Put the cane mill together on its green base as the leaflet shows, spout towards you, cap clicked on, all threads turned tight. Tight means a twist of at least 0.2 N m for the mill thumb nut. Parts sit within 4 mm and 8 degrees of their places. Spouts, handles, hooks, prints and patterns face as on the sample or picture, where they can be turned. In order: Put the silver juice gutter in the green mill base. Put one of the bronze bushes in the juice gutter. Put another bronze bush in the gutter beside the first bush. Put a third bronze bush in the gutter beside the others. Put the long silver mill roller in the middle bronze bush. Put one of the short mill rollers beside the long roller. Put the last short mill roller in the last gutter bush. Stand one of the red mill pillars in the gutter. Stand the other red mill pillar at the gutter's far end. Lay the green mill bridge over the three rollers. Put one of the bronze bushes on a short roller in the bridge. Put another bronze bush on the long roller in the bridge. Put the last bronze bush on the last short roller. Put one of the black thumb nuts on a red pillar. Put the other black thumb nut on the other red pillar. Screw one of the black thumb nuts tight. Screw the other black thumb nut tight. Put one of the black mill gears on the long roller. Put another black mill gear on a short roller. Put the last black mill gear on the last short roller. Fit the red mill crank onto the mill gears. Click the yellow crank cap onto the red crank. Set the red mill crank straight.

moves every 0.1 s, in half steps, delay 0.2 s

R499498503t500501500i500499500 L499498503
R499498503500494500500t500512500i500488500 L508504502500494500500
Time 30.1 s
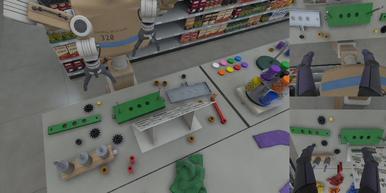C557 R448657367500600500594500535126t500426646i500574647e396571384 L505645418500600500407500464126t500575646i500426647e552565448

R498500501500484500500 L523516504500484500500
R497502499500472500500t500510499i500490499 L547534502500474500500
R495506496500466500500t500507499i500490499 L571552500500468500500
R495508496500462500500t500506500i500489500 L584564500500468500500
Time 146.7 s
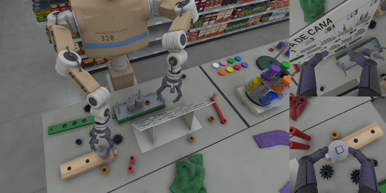C557 R451704299494585448401500512048t500469645i500533646e419622371 L534666353498597474400500508051t500534646i500466647e548592426

R499492507t500518495i500472492
R499496507t500501500i500499500
Rt500498500i500502500
Rt500496500i500504500
Rt500494500i500505500
Rt500494500i500505500
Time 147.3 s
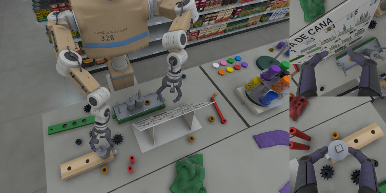C557 R451703299494585447401500512054t500465646i500536647e420622372 L534666353498597474400500508051t500534646i500466647e548592426

R497504506t500496500i500502500
R497508506t500499500
R497510506
R497510506
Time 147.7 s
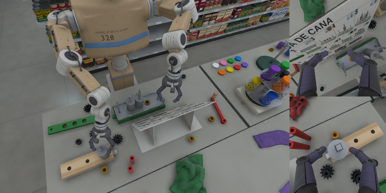C557 R451704299494585448401500512063t500460646i500540647e420623372 L535666353498597474400500508051t500534646i500466647e548592425

R497510506
R497508504
R497504504
hold
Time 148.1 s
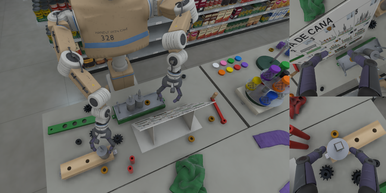C557 R451707299494585448401500512063t500460646i500540647e421625372 L534666353498597474400500508051t500534646i500466647e548592425

hold
R497496506
hold
Rt500505501i500495500
hold
Rt500505500i500495500
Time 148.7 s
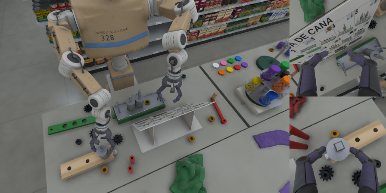C557 R451708299494585448401500512061t500461646i500539647e421625372 L535666353498597474400500508051t500534646i500466647e548592425

Rt500505500i500495500
Rt500506500i500495500
Rt500506498i500491498
Rt500519494i500471491
Rt500531488i500455480
Rt500535486i500451476
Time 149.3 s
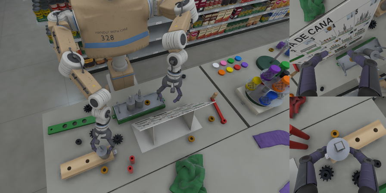C557 R451708299494585448401500512049t500468646i500533646e421625372 L535666353498597474400500508051t500534646i500466647e548592425

Rt500536486i500451476
Rt500535486
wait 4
R497492506
R497490506
R497486506
R497484506
R497480506
R498478505
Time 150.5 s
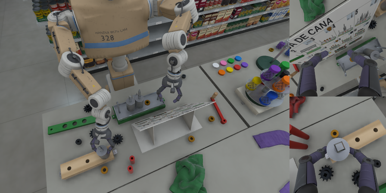C557 R451708299494585448401500512048t500468646i500533646e421625372 L534666353498597474400500508051t500534646i500466647e548592426

R498474505
R499476507
hold
R499476510
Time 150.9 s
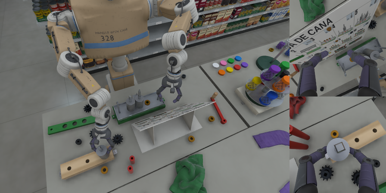C557 R451706299494585448401500512048t500468646i500533646e420623372 L534666353498597474400500508051t500534646i500466647e548592426

hold
hold
hold
hold
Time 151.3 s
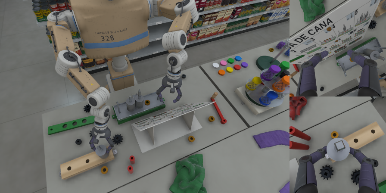C557 R450704299494585448401500513048t500468646i500533646e419622371 L534666353498597474400500508051t500534646i500466647e548592426

hold
hold
hold
R500486509
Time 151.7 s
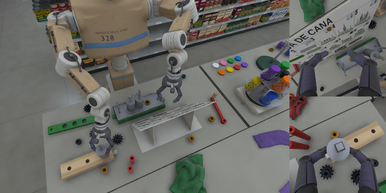C557 R451704299494585448401500512048t500468646i500533646e419622371 L534666353498597474400500508051t500534646i500466647e548592426

hold
hold
hold
hold
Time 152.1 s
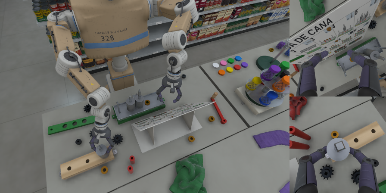C557 R451704299494585448401500512048t500468646i500533646e419622371 L534666353498597474400500508051t500534646i500466647e548592426

hold
hold
R499480507
R499470507
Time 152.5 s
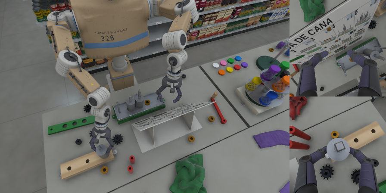C557 R451704299494585448401500512048t500468646i500533646e419622371 L534666353498597474400500508051t500534646i500466647e548592426

R500458509
R499452510
R496452514498504501500
R492458518500506500500
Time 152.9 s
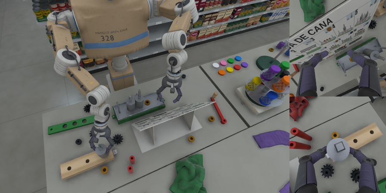C557 R451699299494585448401500512048t500468646i500533646e418619371 L534666353498597474400500508051t500534646i500466647e548592426

R487460530503510501500
R481458540503512501500
R474456553502512499500
R470456562502514499500
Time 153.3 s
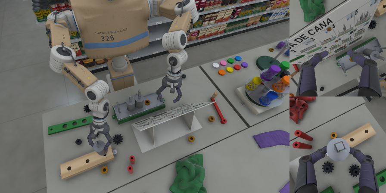C557 R449693303491586449402500518048t500468646i500533646e415613370 L534666353498597474400500508051t500534646i500466647e548592426

R468460567503514501500
R467464568503514501500e477468499
R464464568503516501500e484456504
R464464568503518501500e491448509
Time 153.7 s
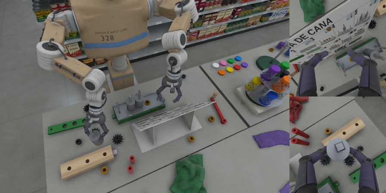C557 R442687315487586451404501527048t500468646i500533646e406607368 L534666353498597474400500508051t500534646i500466647e548592426

R467464566503520501500e500448513
R468464563501520502500e504448516
R471462559501522502500e513448520
R473460558499522503500e518444524
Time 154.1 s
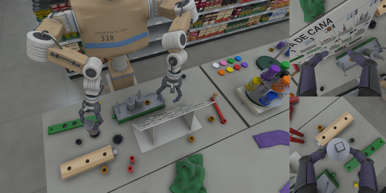C557 R435682327481587454408501539048t500468646i500533646e404596371 L534666353498597474400500508051t500534646i500466647e548592426

R476458556499524503500e523444529
R478456555499524503500e524444532
R480454554499524503500e525444537
R480454554499524503500e522450536
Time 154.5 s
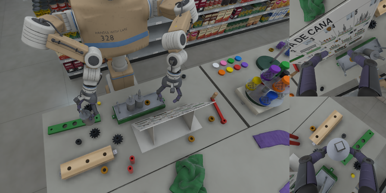C557 R430676337474586457415501553048t500468646i500533646e406585376 L534666353498597474400500508051t500534646i500466647e548592426

R482452555499524503500e520454537
R484454554499522503500e515460533
R482454555499522503500e514462534
R482454555501522502500e511460537
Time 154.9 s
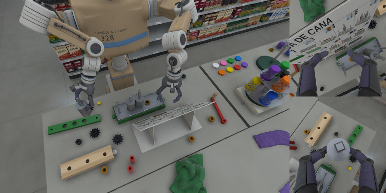C557 R425668349465585461426501567048t500468646i500533646e409575383 L534666353498597474400500508051t500534646i500466647e548592425

R484454554501524502500e508464536
R486454553501524502500e504472528
R487458551501522502500e501480522
R487462543500518500500e503478526
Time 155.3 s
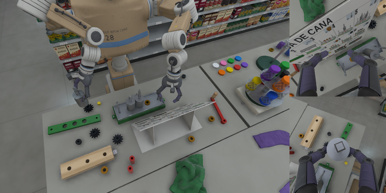C557 R422661358460585466436500577048t500468646i500533646e409567390 L534666353498597474400500508051t500534646i500466647e548592425

R490470535500516500500e505480527 L500498504
R493472529499514503500e509482525
R497480520501510502500e510492515
R500484513500508500500e507496508
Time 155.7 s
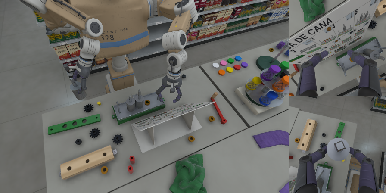C557 R419657365455585471446500584048t500468646i500533646e408563394 L534666353498597474400500508051t500534646i500466647e548592425

Re504500503
R501488506
hold
hold
